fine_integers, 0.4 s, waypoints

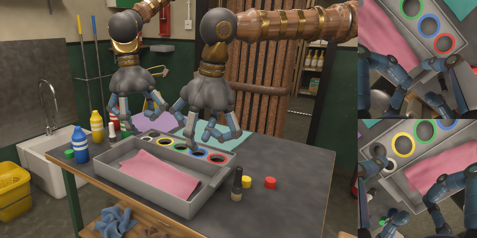R 727 -89 132, 1 14 -99, 97 24 4, 99, tips 0 -89 179, 34 0 132, 0 30 179, -34 0 132. L 718 119 135, 1 -12 -99, -100 1 -1, 37, tips 0 27 177, 35 0 132, 0 -30 178, -34 0 132. Base. Camera 1231 398 428, -77 -52 -37, -56 83 0
72717,-8925,13216,-18789,-24112,-1719,9947,0,-8911,17913,3397,6,13219,-10,2996,17908,-3409,5,13218,71761,11913,13516,21550,-21673,1389,3731,0,2702,17706,3452,-23,13205,-20,-2989,17845,-3405,-25,13216,0,0,0

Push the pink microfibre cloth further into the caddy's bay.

73603,-8156,12901,-15088,-26631,-2157,10078,0,-9065,17879,3407,5,13287,-10,2982,17912,-3416,7,13286,67167,11912,13639,21514,-21645,1351,3731,0,2693,17705,3465,-24,13197,-19,-3001,17842,-3402,-15,13280,9,2,-4
